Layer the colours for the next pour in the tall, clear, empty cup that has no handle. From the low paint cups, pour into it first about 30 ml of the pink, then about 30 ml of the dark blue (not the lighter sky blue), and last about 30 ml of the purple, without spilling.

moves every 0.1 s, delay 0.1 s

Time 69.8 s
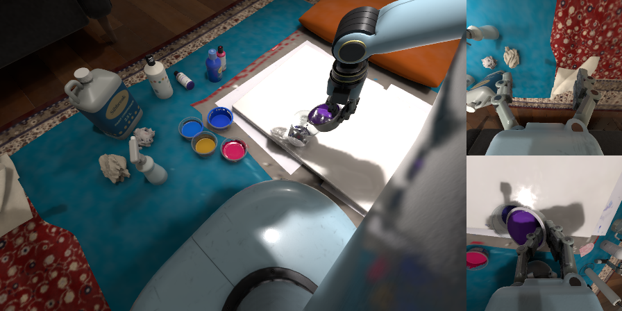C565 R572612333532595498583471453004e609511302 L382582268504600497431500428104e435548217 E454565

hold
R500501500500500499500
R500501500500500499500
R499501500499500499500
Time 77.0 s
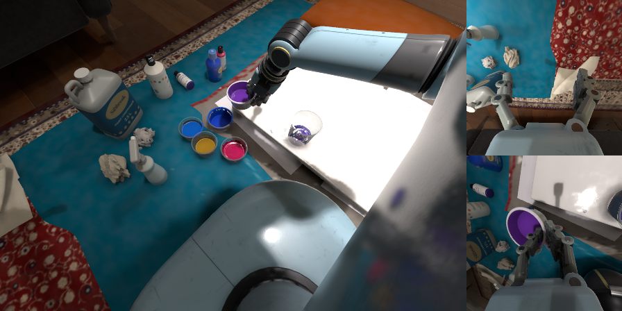C565 R510618355478593528585533458003e578541290 L382581268504600497431500428104e435548217 E454565

R457516516502499502500
R458519515502499502500
R458521514501499502500
R459522515501499502500
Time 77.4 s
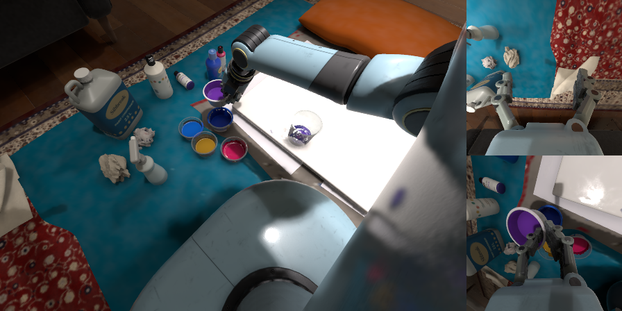C565 R491625361475592529585535460003e557549292 L382582268503600497431500428104e435548217 E454565

R459522515501499502500
R461522514501499502500
R465524513
R472526511501500501500
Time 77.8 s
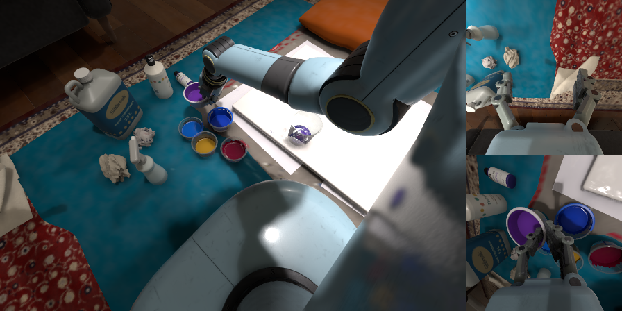C565 R473634368472592529584538462003e537551299 L382581268503600497431500428104e435548217 E454565

R481527507501500501500
R490528504501500501500
R496527502
R500525501
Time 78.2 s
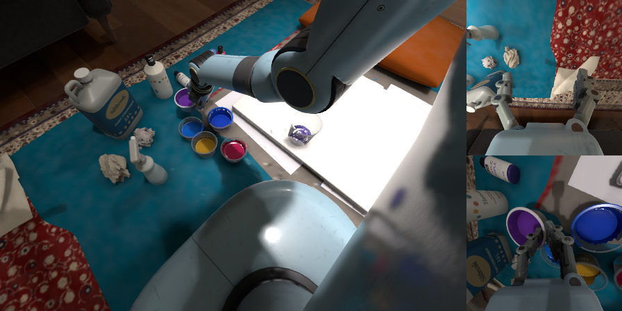C565 R465645370471591530584539463003e525548306 L382582268503600497431500428104e435548217 E454565

R501521501
R501516501
R501511501
R501509500
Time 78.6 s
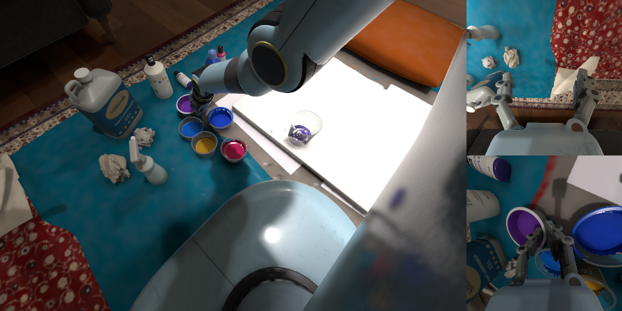C565 R465653370471591530584539462003e519546311 L382582268504600497431500428104e435548217 E454565

R500508501
R499507501
hold
hold
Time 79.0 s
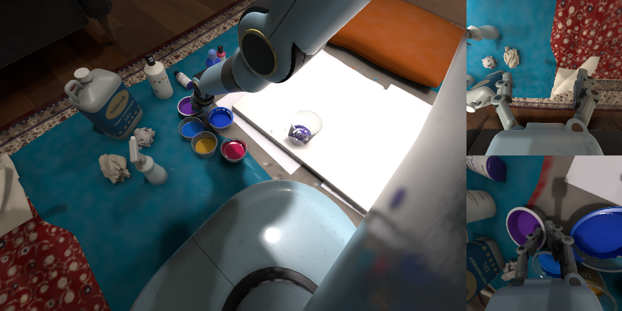C565 R465655370471591530584539462003e517545313 L382582268504600497431500428104e435548217 E454565

R499504502
R499504502500500500518
hold
hold
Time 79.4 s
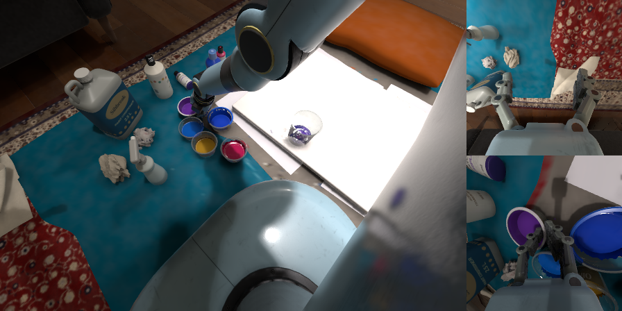C565 R465655370471591530584539462010e517544314 L382582268504600497431500428104e435548217 E454565

hold
hold
hold
hold
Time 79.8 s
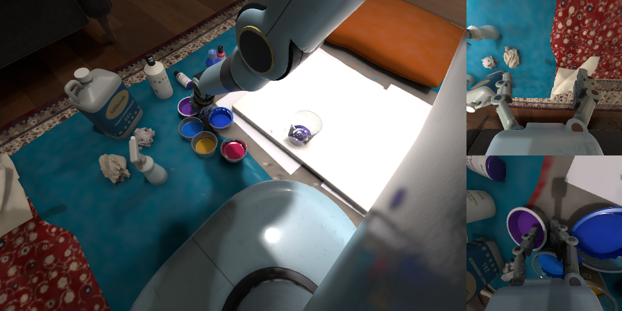C565 R465655370471591530584539462024e517544314 L382582268504600497431500428104e435548217 E454565

hold
R499505502
hold
R498504502
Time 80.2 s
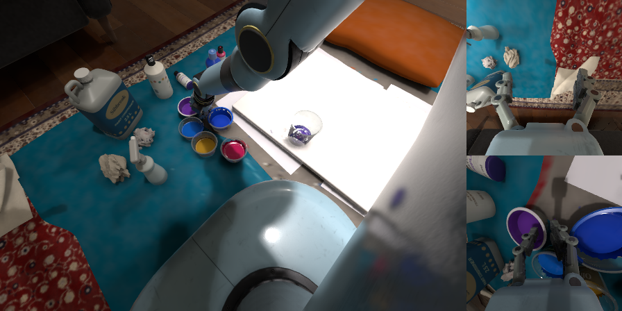C565 R466655370471591530584539462024e516544314 L382582268504600497431500428104e435548217 E454565

hold
hold
hold
hold
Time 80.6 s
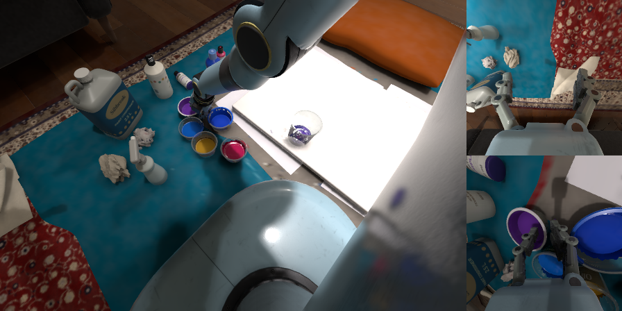C565 R465655370471591530584539462024e516544315 L382582268504600497431500428104e435548217 E454565

R499503501
R500502501
R500502501
R500501501
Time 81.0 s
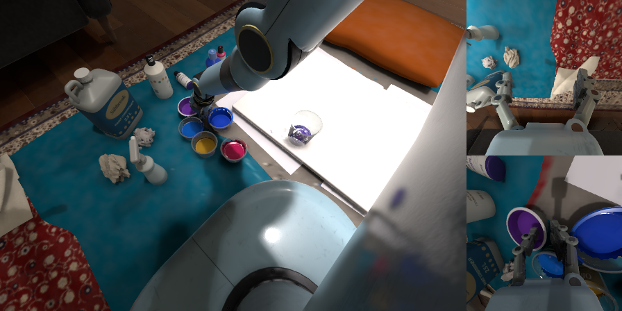C565 R466655370471591530584539462024e517545313 L382582268504600497431500428104e435548217 E454565

R500499500
R501497499
R501495499
R503491497
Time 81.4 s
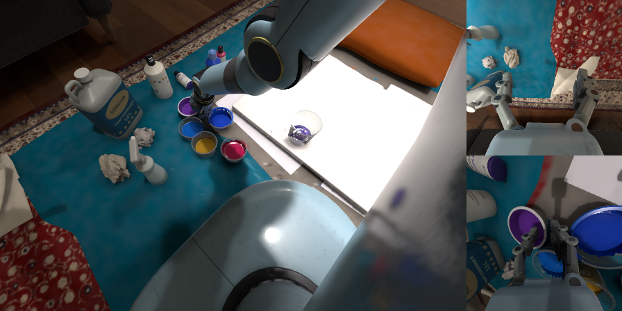C565 R466653370471591530584539462024e521547309 L382582268504600497431500428104e435548217 E454565

R505485496500500500509
R506477495
R506468494500500500528
R505460494
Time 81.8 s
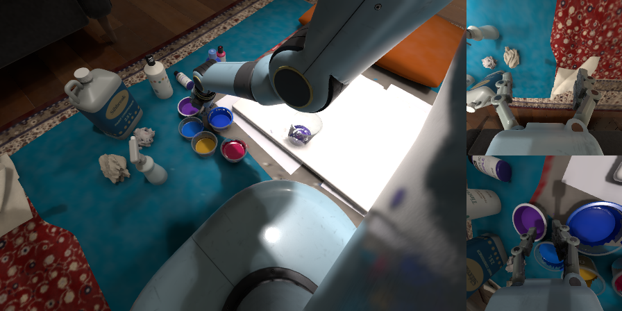C565 R468644367471591530584539462035e533550300 L382582268504600497431500428104e435548217 E454565

R504455495500500501539
R504452495
R503451495500500500533
R502455497
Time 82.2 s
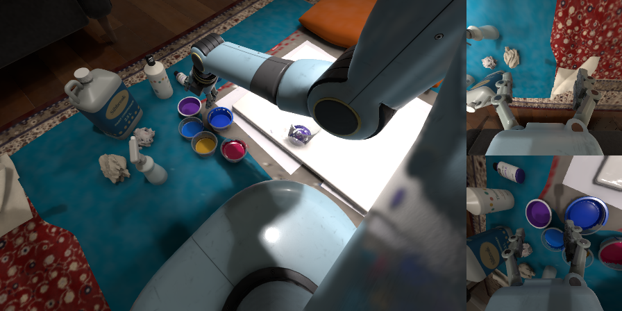C565 R471623365471591530584539462082e544551292 L382582268504600497431500428104e435548217 E454565

R502462498500500500517
R502474498
R500483499
R499493500
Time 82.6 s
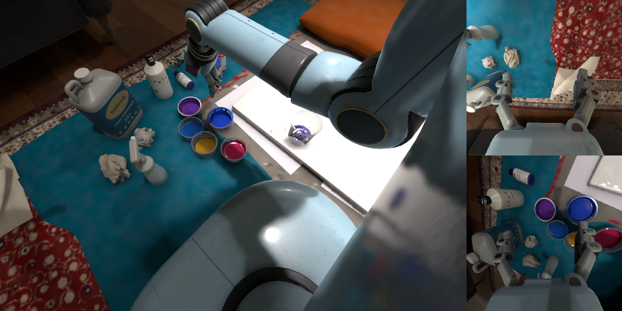C565 R472608364471591530584539462104e547551291 L382582268504600497431500428104e435548217 E454565

hold
R500501500
hold
hold
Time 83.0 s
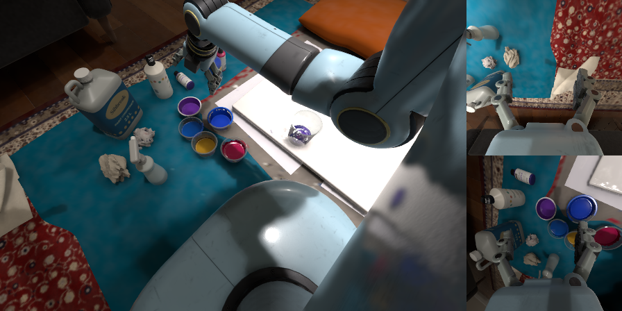C565 R472606363471591530584539462104e547551291 L382582268504600497431500428104e435548217 E454565

hold
hold
hold
hold
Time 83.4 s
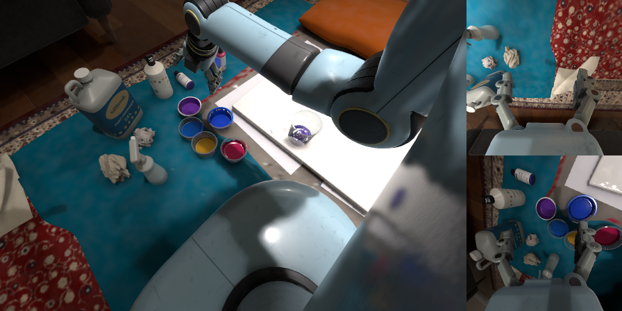C565 R472606363471591530584539462104e547551291 L382582268504600497431500428104e435548217 E454565

hold
hold
hold
hold
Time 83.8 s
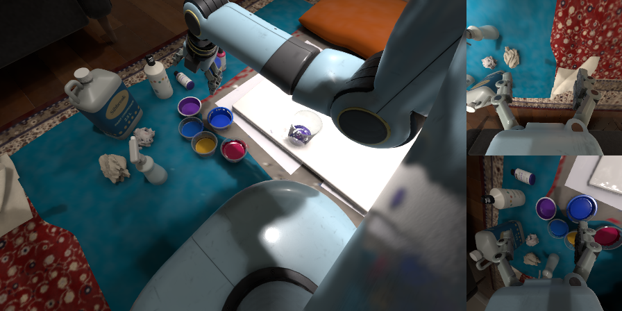C565 R472606363471591530584539462104e547551291 L382582268504600497431500428104e435548217 E454565

hold
hold
hold
hold
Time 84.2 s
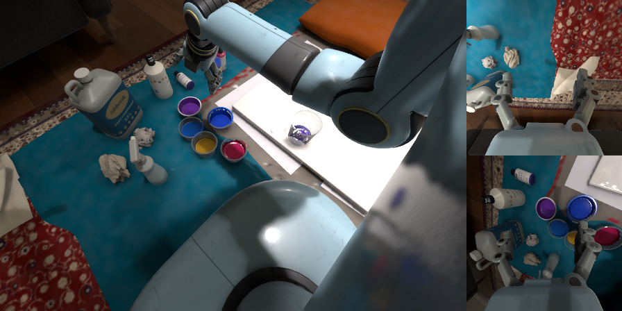C565 R472606364471591530584539462104e547551291 L382582268504600497431500428104e435548217 E454565

done
